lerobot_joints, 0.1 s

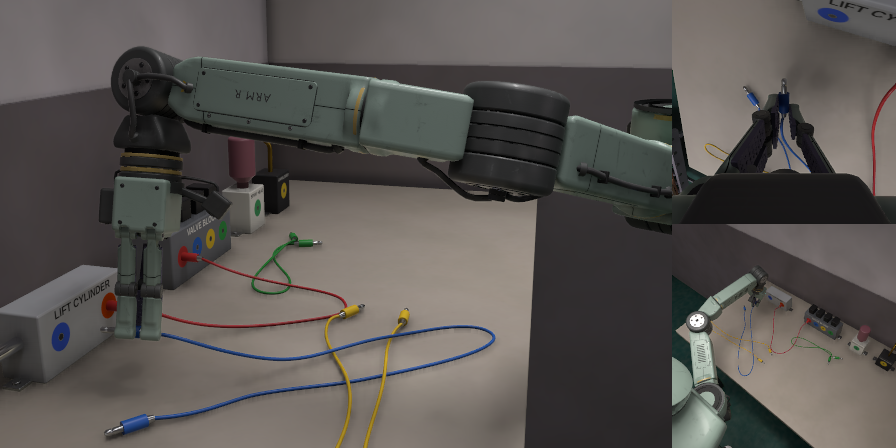R joints -60 106 91 69 90 97 157, 787 327 78, 0 27 -96, 27 -93 -26, 12. Torso joints 577. Base. Camera 408 936 380, 26 -93 -28, -96 -27 0
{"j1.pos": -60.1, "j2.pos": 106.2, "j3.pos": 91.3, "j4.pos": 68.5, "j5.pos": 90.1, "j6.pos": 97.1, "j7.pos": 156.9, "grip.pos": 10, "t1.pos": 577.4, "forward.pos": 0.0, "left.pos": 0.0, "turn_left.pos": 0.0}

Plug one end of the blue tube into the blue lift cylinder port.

{"j1.pos": -55.5, "j2.pos": 107.7, "j3.pos": 97.6, "j4.pos": 72.5, "j5.pos": 98.0, "j6.pos": 95.6, "j7.pos": 158.2, "grip.pos": 0, "t1.pos": 577.3, "forward.pos": 0.0, "left.pos": 0.0, "turn_left.pos": 0.0}
